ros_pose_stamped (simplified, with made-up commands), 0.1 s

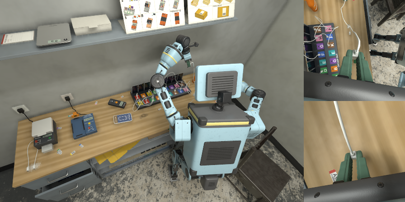R 574 -258 851, -5 39 -92, 99 17 1, 10. L 464 145 1328, -1 -42 -91, -100 -1 1, 10. Base. Camera -433 529 2036, 61 -9 -78, -7 -100 6
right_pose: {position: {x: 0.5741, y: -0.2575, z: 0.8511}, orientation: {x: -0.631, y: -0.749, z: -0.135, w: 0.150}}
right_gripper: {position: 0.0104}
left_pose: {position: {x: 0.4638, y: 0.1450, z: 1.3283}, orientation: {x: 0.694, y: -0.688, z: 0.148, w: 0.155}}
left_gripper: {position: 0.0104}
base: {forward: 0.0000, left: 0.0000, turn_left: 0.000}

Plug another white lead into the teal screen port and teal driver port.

right_pose: {position: {x: 0.5783, y: -0.2701, z: 0.8479}, orientation: {x: -0.626, y: -0.756, z: -0.125, w: 0.144}}
right_gripper: {position: 0.0000}
left_pose: {position: {x: 0.4545, y: 0.1653, z: 1.3303}, orientation: {x: 0.693, y: -0.688, z: 0.147, w: 0.155}}
left_gripper: {position: 0.0000}
